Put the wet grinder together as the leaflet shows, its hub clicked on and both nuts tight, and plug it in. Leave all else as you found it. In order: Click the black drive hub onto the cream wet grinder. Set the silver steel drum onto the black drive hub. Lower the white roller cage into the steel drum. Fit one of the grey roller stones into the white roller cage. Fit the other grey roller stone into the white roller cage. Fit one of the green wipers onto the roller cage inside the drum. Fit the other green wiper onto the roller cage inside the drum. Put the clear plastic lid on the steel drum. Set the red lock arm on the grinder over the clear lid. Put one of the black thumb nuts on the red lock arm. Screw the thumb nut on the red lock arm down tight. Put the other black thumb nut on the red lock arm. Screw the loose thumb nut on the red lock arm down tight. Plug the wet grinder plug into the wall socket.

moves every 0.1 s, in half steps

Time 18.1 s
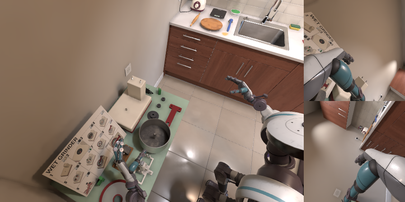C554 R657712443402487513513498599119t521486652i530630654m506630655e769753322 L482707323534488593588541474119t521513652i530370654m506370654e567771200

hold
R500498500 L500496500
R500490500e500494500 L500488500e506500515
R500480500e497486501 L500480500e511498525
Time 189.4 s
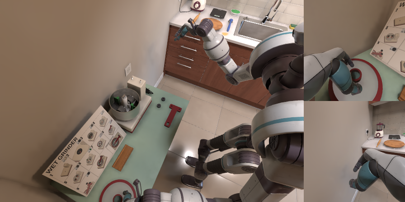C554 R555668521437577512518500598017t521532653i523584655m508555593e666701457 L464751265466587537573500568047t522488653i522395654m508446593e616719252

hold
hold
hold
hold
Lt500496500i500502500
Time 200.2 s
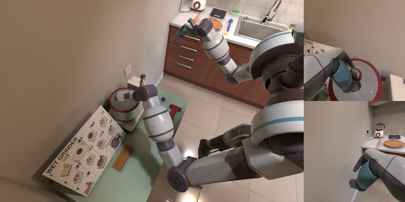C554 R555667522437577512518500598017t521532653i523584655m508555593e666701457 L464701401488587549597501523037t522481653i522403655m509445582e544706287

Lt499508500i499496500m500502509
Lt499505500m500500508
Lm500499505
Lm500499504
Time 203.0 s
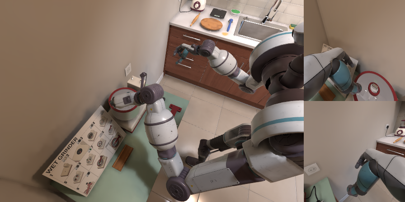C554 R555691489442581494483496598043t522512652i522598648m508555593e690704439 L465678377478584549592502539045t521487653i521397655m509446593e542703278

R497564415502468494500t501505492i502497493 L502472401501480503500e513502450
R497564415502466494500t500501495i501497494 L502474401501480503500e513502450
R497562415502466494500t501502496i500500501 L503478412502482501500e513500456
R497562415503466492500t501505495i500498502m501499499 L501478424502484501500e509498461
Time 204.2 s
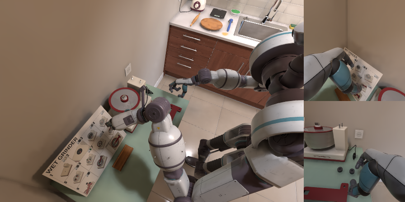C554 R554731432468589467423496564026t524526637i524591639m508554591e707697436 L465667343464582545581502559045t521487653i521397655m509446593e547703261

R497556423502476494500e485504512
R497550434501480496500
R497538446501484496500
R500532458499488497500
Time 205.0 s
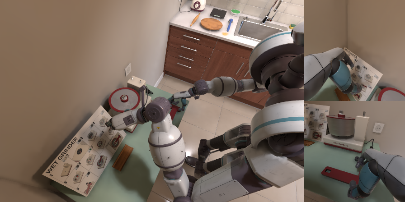C554 R554746410481591462411500546032t523522637i524595639m508554593e703699436 L465667343464582545581502559045t521487653i521397655m509446593e546704261

hold
hold
R499502497
R498502495
R497504490
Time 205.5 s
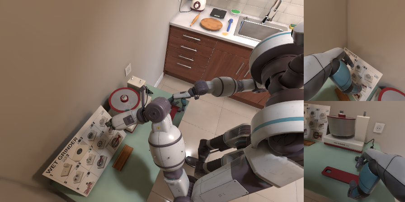C554 R554746410481591462411500545032t523522637i524595639m508554593e702700436 L465667343465582545581502559045t521487653i521397655m509446593e546704261

R497504490
R495506490
R495506490
R495504490
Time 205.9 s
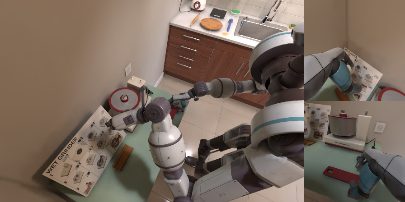C554 R553747408481591462411500545032t523522637i524595639m508554593e701701434 L465667343465582545581502559045t521487653i521397655m509446593e546704261

R497504490
R497506490
R496508492
R496508492
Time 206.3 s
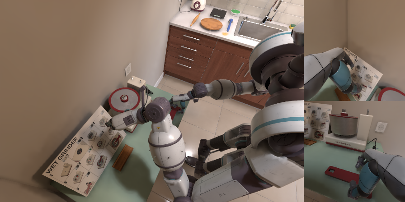C554 R552748406481591462411500545032t523522637i524595639m508554593e701703432 L465667343465582545581502559045t521487653i521397655m509446593e546704261

R496508492
R496508492
R496508492
R498510493
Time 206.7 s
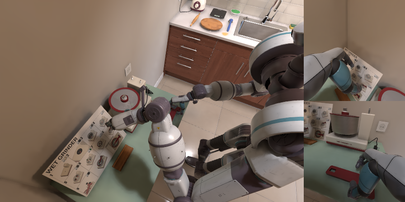C554 R551750404481591462411500545032t523522637i524595639m508554593e700704430 L465667343465582545581502559045t521487653i521397655m509446593e546704261

R498510495
R498510495
R496510494
R496510494
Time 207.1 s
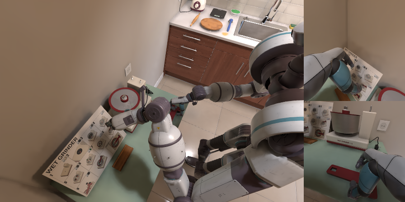C554 R551753403481591462411500545032t523522637i524595639m508554593e699705428 L465667343465582545581502559045t521487653i521397655m509446593e546704261

R498508495
R499508497
R500508500
R500508500
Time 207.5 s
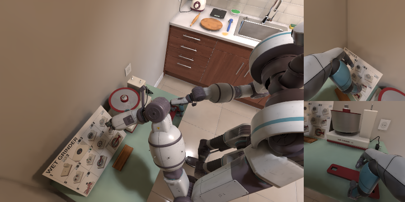C554 R551754402481591462411500545032t523522637i524595639m508554593e699705428 L465667343465582545581502559045t521487653i521397655m509446593e546704261

R500508500
R500506500
R500506500
R500508500
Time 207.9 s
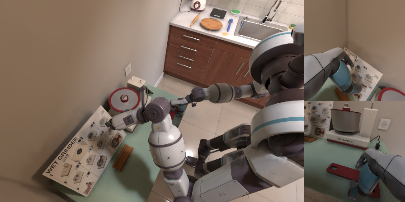C554 R551756402481591462411500545032t523522637i524595639m508554593e699705427 L465667343465582545581502559045t521487653i521397655m509446593e546704261

hold
R500504500
hold
hold
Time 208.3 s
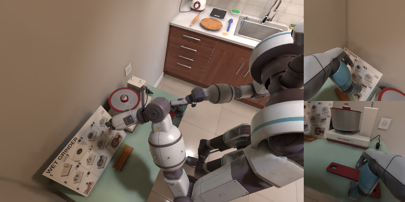C554 R551757402481591462411500545032t523522637i524595639m508554593e699705427 L465667343465582545581502559045t521487653i521397655m509446593e546704261

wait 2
R498502499
R496502499
R496504501
R497504501
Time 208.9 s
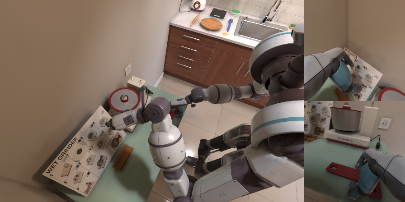C554 R550757402481591462411500545032t523522637i524595639m508554593e698706427 L465667343465582545581502559045t521487653i521397655m509446593e546704261

R500506500
hold
R500500500t500500501
hold
R500500500
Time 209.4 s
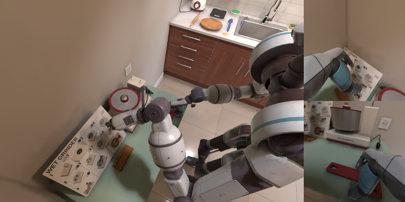C554 R550757402481591462411500545032t523522637i524595639m508554593e698706427 L465667343465582545581502559045t521487653i521397655m509446593e546704261

hold
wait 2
R500500500500502500500t500501498i500499498
Rt500505496i501495496
hold
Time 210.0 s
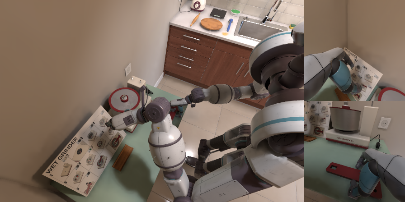C554 R550757402480591462411500546028t524525635i524592636m508554593e698706426 L465667343465582545581502559045t521487653i521397655m509446593e546704261

R499500502i501496498
R499502502i501496500
Rt501501500i501495500
Rt501502500
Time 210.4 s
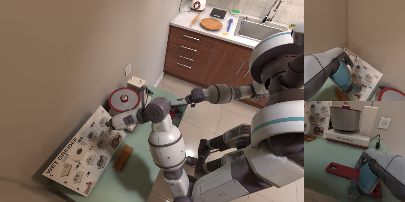C554 R550758402480591462411500546023t524527633i526587635m508554593e698706426 L465667343465582545581502559045t521487653i521397655m509446593e546704261

Rt501500500i500495500
Rt500503499i500498499m500500499
Rt500508498i501493497m500500497
Rt501514496i502488495m500499496
Rt501515495i502486494m500500496
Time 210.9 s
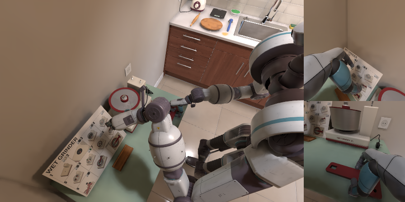C554 R550758402480591462411500546020t524529633i525585635m508554591e698706426 L465667343465582545581502559045t521487653i521397655m509446593e546704261

R500496500t501517495i503484494m500500496
R500476500m500500496
R500450500m500500496
R496424499t502518493i503483493m500500496
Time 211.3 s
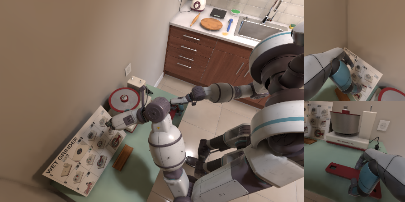C554 R550751403480591462411500546020t524529634i526585635m508554585e698706427 L465667343464582545581502559045t521487653i521397655m509446593e546704261

R494408500m501500496
R484398503m501500496
R475394504m500500496
R466396507
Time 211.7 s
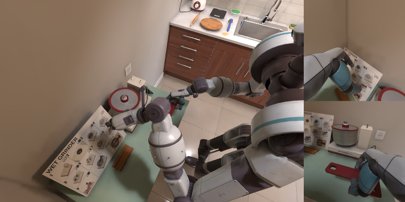C554 R546729403480590462411499546020t524529634i527585636m509554580e693707431 L465667343464582545581502559045t521487653i521397655m509446593e546704261

R456400510m500501498
R445404513e398516543
R438408515
R431414517
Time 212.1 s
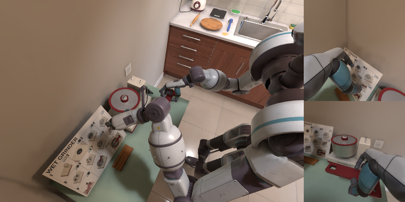C554 R536712406480591462411500546020t524529634i527585636m509555579e673710439 L465667343464582545581502559045t521487653i521397655m509446593e546703261

R424422518
R417428520
R413434521
R410442522
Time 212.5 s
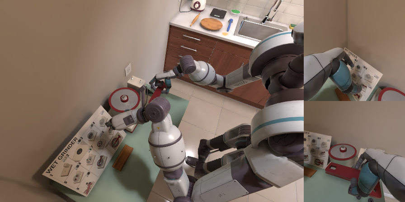C554 R519697410481591462411500546020t524529634i527585636m509555579e646711444 L465667343464582545581502559045t521487653i521397655m509446593e546703261

R407448523
R403454524
R401460525
R398468526
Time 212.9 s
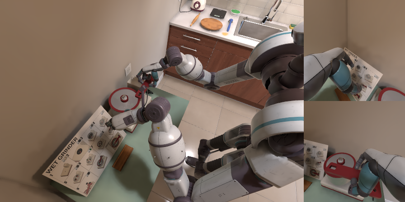C554 R495686415481591462411501545020t524529634i527585636m509555579e621707447 L465667343464582545581502559045t521487653i521397655m509446593e546703261

R398476526
R406488523
R421500520
R444516515
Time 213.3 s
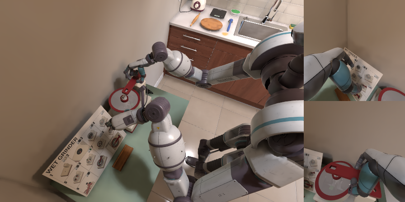C554 R477684420482591462411501545020t524529634i527585636m509555579e604701447 L465668343464582545581502559045t521487653i521397655m509446593e546703261

R467528510501500503500
R486530504
R497520501
R502510501
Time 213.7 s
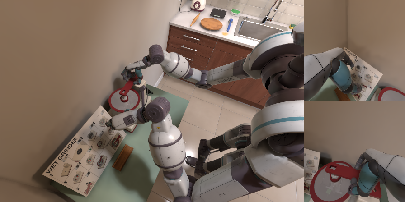C554 R474689421481591462411500545020t524529634i527585636m509555579e603702445 L465667343465582545581502559045t521487653i521397655m509446593e546703261

hold
hold
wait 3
R500502500
hold
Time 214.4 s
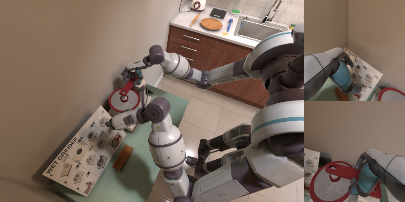C554 R474690421481591463411500545020t524529634i527585636m509555579e604702445 L465667343465582545581502559045t521487653i521397655m509446593e546703261

hold
hold
hold
R502504501
R502510501
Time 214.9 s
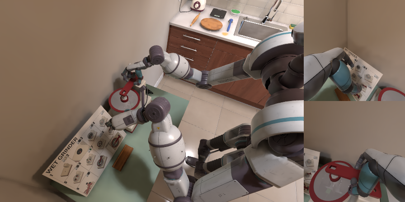C554 R474690421481591463411500545020t524529634i527585636m509555579e604702445 L465667343465582545581502559045t521487653i521397655m509446593e546703261

R500512500500502500500
R500510500
R500510500500502500500
R499510502
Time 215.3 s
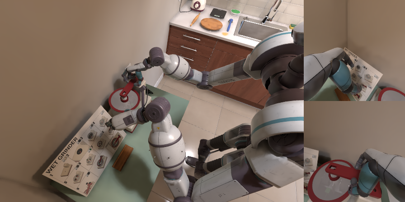C554 R474693421480591463411500546020t524529634i527585636m509555579e606703444 L465667343465582545581502559045t521487653i521397655m509446593e546703261

R500510500
R500510500
R500512500
R500512500
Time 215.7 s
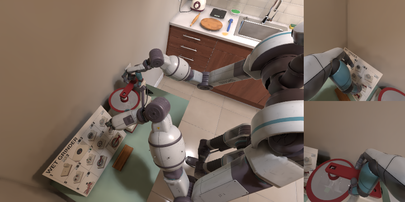C554 R474696421480591463411500546020t524529634i527585636m509555579e607704444 L465667343465582545581502559045t521487653i521397655m509446593e546703261

R500512500
R500510500
R500510500
R500510500
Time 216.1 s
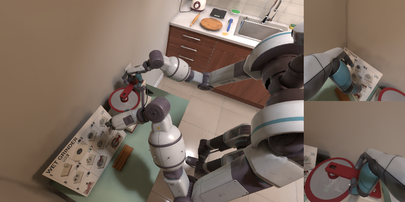C554 R474698421480591463411500546020t525529634i527585636m509555579e608704443 L465667343465582545581502559045t521487653i521397655m509446593e546703261

R500512500
R500512500
R500510500
R500506500
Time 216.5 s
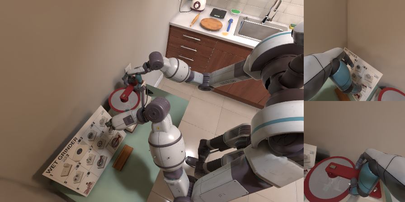C554 R474700421480591463411500546020t525529634i527585636m509555579e609705443 L465667343465582545581502559045t521487653i521397655m509446593e547703261

R502504501
R502506501
R500508500
R500500500
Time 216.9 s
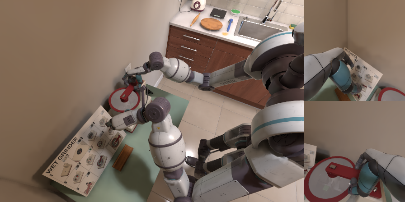C554 R474701421480591463411500546020t525529634i527585636m509555579e609705443 L465667343465582545581502559045t521487653i521397655m509446593e547703261

hold
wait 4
Rt502513495i501487494m500501500
Rt500505499i500495499m500501500
Rt500499500i500501500m500499500
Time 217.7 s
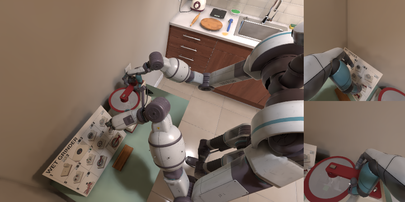C554 R474701421480591463411500546020t525529634i526585636m509556579e609705443 L465667343465582545581502559045t521487653i521397655m509446593e547703261

Rm500499500
Rt500499500i500501500
Rt500498500i500501500
Rt500496500i500503500
Rt499492502i499508500m500500504
Rt499493504i498509503m500500507
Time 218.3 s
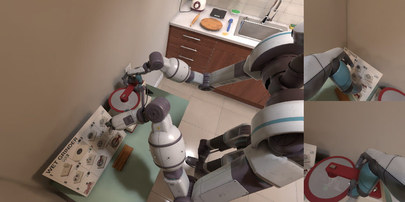C554 R474701421480591463411500546027t525524634i526590636m509555579e609705443 L465667343465582545581502559045t521487653i521397655m509446593e547704261

Rt499497503i498506503m500499510
Ri498501502m499499509
Rm499500507
hold
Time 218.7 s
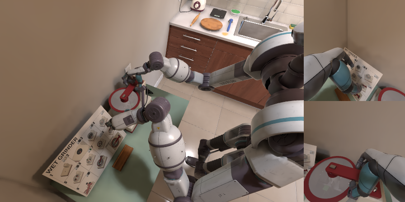C554 R474701421480591463411500546032t524521637i524595639m508554591e609705443 L465667343465582545581502559045t521487653i521397655m509446593e546703261

hold
Rt500500501i500501502
Rt501494508i499509510
Rt500482515i497522515
Rt500472514i498529512
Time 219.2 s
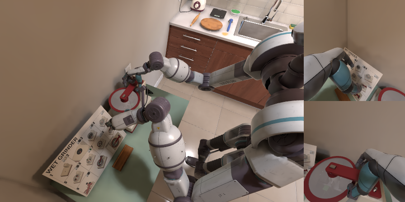C554 R474701421480591463411500546052t524510649i521612652m508554592e609705443 L465667343465582545581502559045t521487653i521397655m509446593e546703261

Rt499473507i500523504
Rt500483500
Rt498492499i501503499
Rt498496499i500503499
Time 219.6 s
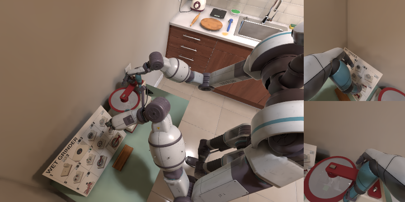C554 R474701421480591463411500546081t524488652i522627654m508554592e609705443 L465667343465582545581502559045t521487653i521397655m509446593e547703261

hold
Rt499499500
R500490500t499509501i499495501
R500468500t500513502i500491502
